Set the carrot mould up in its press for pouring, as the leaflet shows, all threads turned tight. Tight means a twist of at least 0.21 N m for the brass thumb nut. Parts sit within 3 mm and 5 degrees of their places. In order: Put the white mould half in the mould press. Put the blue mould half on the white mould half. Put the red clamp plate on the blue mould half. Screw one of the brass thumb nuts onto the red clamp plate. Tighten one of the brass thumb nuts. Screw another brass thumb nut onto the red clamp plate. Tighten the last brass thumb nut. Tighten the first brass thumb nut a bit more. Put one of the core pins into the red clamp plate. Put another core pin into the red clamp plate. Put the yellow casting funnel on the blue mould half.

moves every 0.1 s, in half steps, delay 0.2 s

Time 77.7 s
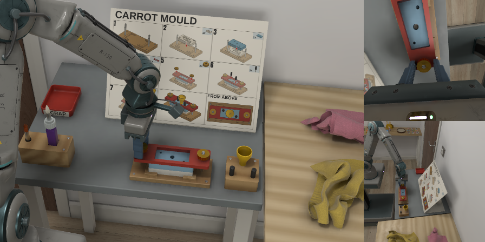C542 R478734472498600500494500400039e426616436

hold
hold
hold
R500500500502546500500
R500500500502592500500
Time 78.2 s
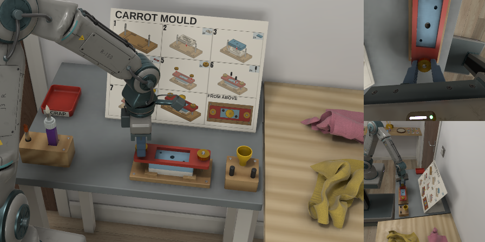C542 R478734472498600500505500400027e426615436

R500500500500612500500e474508523
R500500500500612500500
R500500500500612500500
R500500500500612500500e469514529
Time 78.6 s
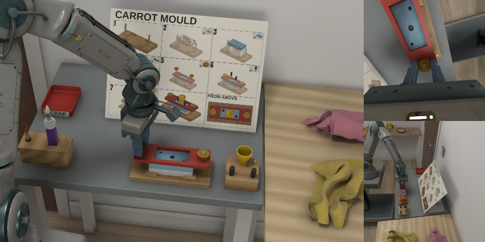C542 R478734472498600501453500412027e423616438

R500500498500612500500
R500500498500612500500e465520534
R500498498500612500500
R500498498500612500500e464528540
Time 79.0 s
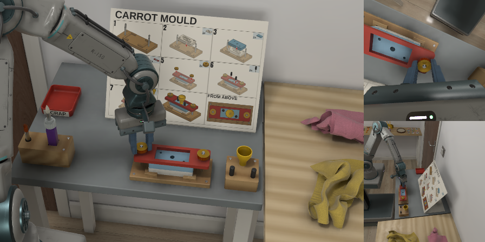C542 R478734472499600501403499476027e417619444

R500498498500612500500
R500498498500612500500
R500498498500612502500e464540544
R500498498500614502500
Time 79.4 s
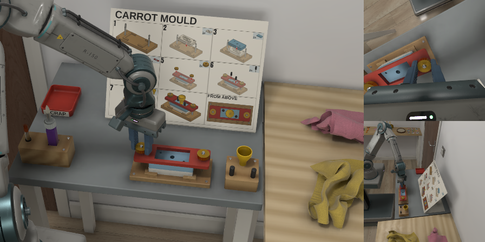C542 R479734472500600501417499556027e409625452

R500498498498614500500
R500498498498612500500e468548543
R500498498498612500500
R498498498500612500500e474552539
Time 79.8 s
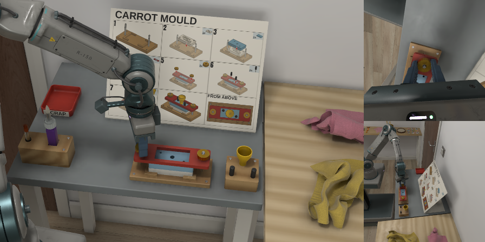C542 R479735472500600501487499599027e402633461

R498498498500612500500
R498498498500612500500e479552534
R498498498500612500500
R498498498498612500500e487550529
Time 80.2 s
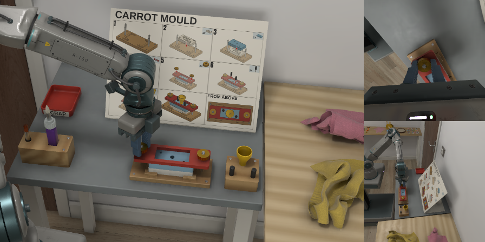C542 R479735472500600500565500576027e396644470

R498498498498612500500
R498498498500612500500e490550525
R498498498500612500500
R498498498500614500500e496546520
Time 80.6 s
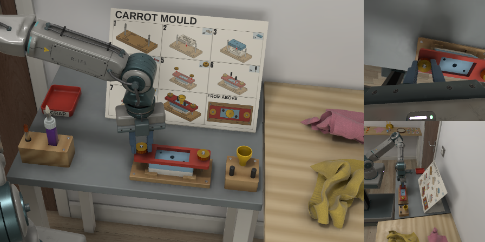C542 R479735472499600500600501493027e393657477

R498498498500614500500
R498498498500612500500e498542516
R498498500500612500500
R498498500500606500500e499540514
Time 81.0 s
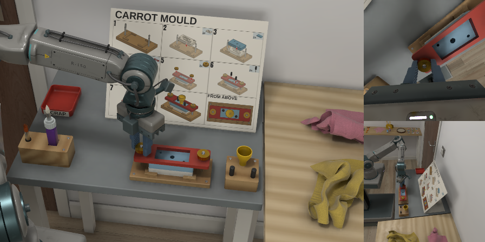C542 R479735472499600500561501421027e392667481

R498498500500566500500
R498498498500524500500
hold
hold
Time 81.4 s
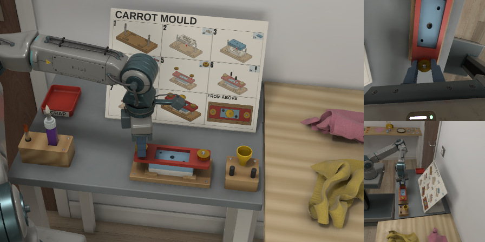C542 R479735472499600501507501400027e392672483

R498498498500500500512
hold
R500498500
hold
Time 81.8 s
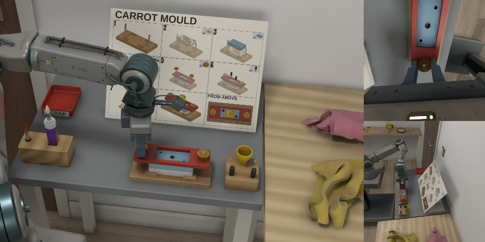C542 R479735472498600501504501400037e392672483

R500500500500492500500
R500500498500452500500
R502500498500410500500e503470490
R502500500500392500500
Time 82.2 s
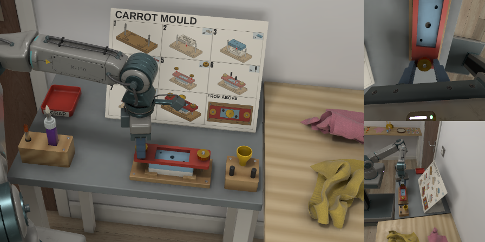C542 R479734472499600501511501401039e392670483

R500500500500388500500e503464486
R500500500500388500500
R500500500500388500500
R500498500500386500500e504454478
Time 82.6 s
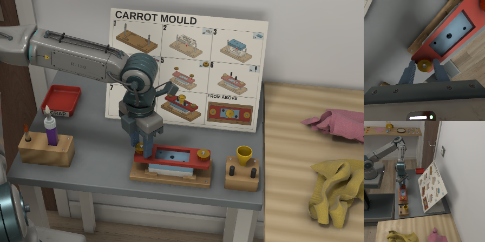C542 R479735472498600500572501430039e392665480

R500498500500386500500
R500500500500388500500e508456477
R500500500500388500500
R502500500500388500500
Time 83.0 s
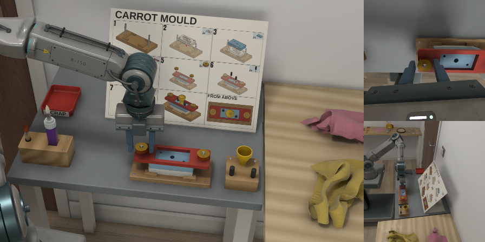C542 R479735472499600500598501518039e394652474

R502500500500388500500e517452468
R500498500500388500500
R498500500500388500500e519454466
R500500500500388500500
